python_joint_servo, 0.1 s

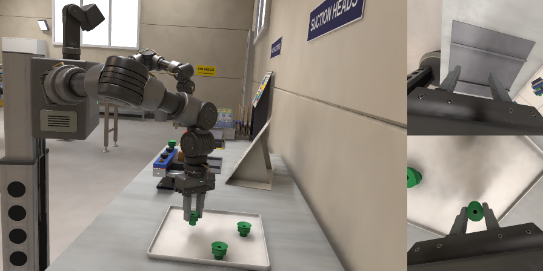R joints 105 60 -123 100 -69 4 8, 474 -474 53, 0 0 -100, -86 -50 0, 32. L joints 119 45 -125 98 -74 18 35, 528 390 167, 0 0 -100, 97 -25 0, 61. Torso joints 700. Base. Camera 328 -1397 450, 17 97 -18, 98 -16 7
right.servo_j([1.832, 1.053, -2.141, 1.747, -1.212, 0.067, 0.141])
right.gripper.move(0.032)
left.servo_j([2.074, 0.788, -2.182, 1.709, -1.289, 0.314, 0.608])
left.gripper.move(0.061)
torso.move(0.700)
base.move(0.000, 0.000, 0.000)

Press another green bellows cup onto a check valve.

right.servo_j([1.849, 0.991, -2.083, 1.890, -1.260, 0.058, 0.323])
right.gripper.move(0.031)
